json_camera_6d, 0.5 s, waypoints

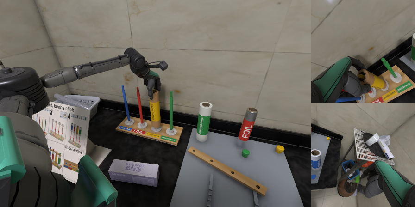R 478 200 64, 6 85 53, 80 -36 48, 11, tips 14 28 124, 15 65 125, 7 44 74, -10 41 66, -22 39 60. L -8 -45 712, 6 85 53, -39 51 -77, 41, tips 15 -18 124, 24 -74 125, 7 -75 125, -10 -43 56, -22 -42 51. Base. Head 45 28. Camera 1363, -6 -85 -53
{"right": {"position": [0.478, 0.200, 0.064], "rotation": [-0.598, -0.394, 0.698, 0.799, -0.357, 0.483], "gripper": 0.011, "thumb": [0.014, 0.028, 0.124], "index": [0.015, 0.065, 0.125], "middle": [0.007, 0.044, 0.074], "ring": [-0.010, 0.041, 0.066], "little": [-0.022, 0.039, 0.060]}, "left": {"position": [-0.008, -0.045, 0.712], "rotation": [0.917, 0.162, -0.364, -0.394, 0.505, -0.767], "gripper": 0.041, "thumb": [0.015, -0.018, 0.124], "index": [0.024, -0.074, 0.125], "middle": [0.007, -0.075, 0.125], "ring": [-0.010, -0.043, 0.056], "little": [-0.022, -0.042, 0.051]}, "base": [0.000, 0.000, 0.000], "head": [0.788, 0.496]}

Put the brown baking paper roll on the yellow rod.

{"right": {"position": [0.478, 0.202, 0.063], "rotation": [-0.598, -0.394, 0.698, 0.799, -0.358, 0.483], "gripper": 0.012, "thumb": [0.014, 0.028, 0.124], "index": [0.015, 0.065, 0.126], "middle": [0.007, 0.044, 0.073], "ring": [-0.010, 0.041, 0.065], "little": [-0.021, 0.039, 0.060]}, "left": {"position": [-0.007, -0.036, 0.717], "rotation": [0.920, 0.164, -0.356, -0.388, 0.503, -0.772], "gripper": 0.026, "thumb": [0.016, -0.030, 0.122], "index": [0.023, -0.069, 0.125], "middle": [0.006, -0.068, 0.124], "ring": [-0.010, -0.043, 0.056], "little": [-0.021, -0.040, 0.052]}, "base": [0.000, 0.000, 0.000], "head": [0.788, 0.497]}
